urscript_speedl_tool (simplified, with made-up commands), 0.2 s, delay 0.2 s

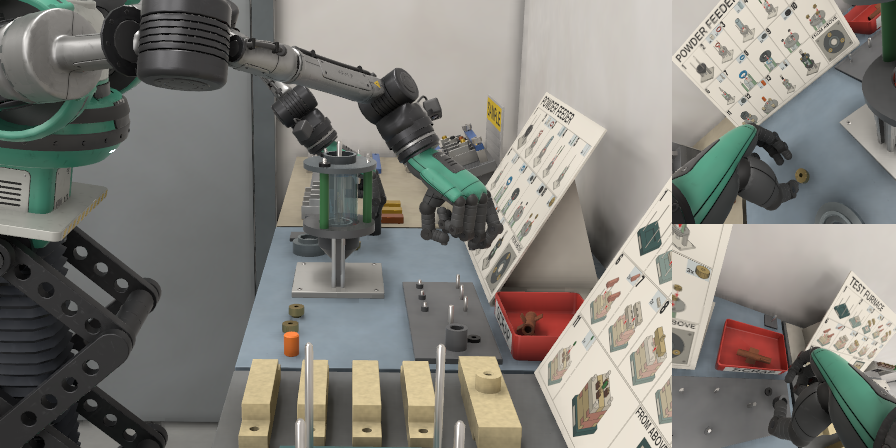R 162 354 1181, -2 100 0, 86 2 -51, 15, tips 17 26 107, 17 68 108, 6 44 74, -10 40 66, -21 39 60. L 36 416 1586, 1 100 1, -100 1 2, 28, tips 15 -25 124, 24 -68 125, 6 -68 125, -10 -40 66, -21 -39 60. Base. Camera 475, 0 26 97, 100 -1 0

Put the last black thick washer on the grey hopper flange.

right: speedl(in_tool([-0.031, 0.071, 0.104, 0.00, 0.00, 0.00]), a=5)
right: rq_move(214)
right: set_thumb([0.000, 0.000, 0.000])
right: set_index([0.000, 0.000, 0.000])
right: set_middle([0.000, 0.000, 0.000])
right: set_ring([0.000, 0.000, 0.000])
right: set_little([0.000, 0.000, 0.000])
left: speedl(in_tool([0.000, 0.000, 0.000, 0.00, 0.00, 0.00]), a=5)
left: rq_move(181)
left: set_thumb([0.000, 0.000, 0.000])
left: set_index([0.000, 0.000, 0.000])
left: set_middle([0.000, 0.000, 0.000])
left: set_ring([0.000, 0.000, 0.000])
left: set_little([0.000, 0.000, 0.000])
set_base([0.000, 0.000, 0.00])
